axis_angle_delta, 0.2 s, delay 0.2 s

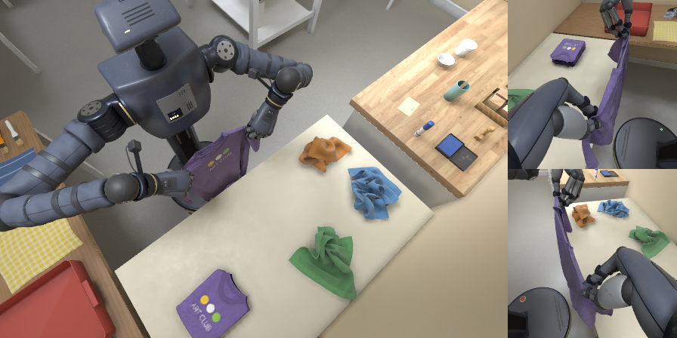R 329 -127 1112, -41 23 -88, 62 78 -9, 0, tips 16 40 124, 21 51 126, 8 50 127, -12 47 122, -28 49 109. L 328 136 1112, -42 -23 -88, -62 78 9, 0, tips 14 -40 125, 21 -50 125, 8 -51 127, -12 -47 121, -28 -49 109. Base. Camera 684 -140 1839, -29 26 -92, 63 78 2

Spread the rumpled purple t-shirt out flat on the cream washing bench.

right position: 0.0 0.0 0.0; thumb: 0.5 3.7 -2.0; index: -0.3 -2.3 -1.1; middle: -0.3 -1.3 -0.7; little: 0.0 0.0 0.0
left position: 0.0 0.0 0.0; thumb: 0.6 -3.8 -2.1; index: -0.3 2.2 -1.1; middle: -0.3 1.3 -0.7; ring: 0.0 0.0 0.0; little: 0.0 0.0 0.0
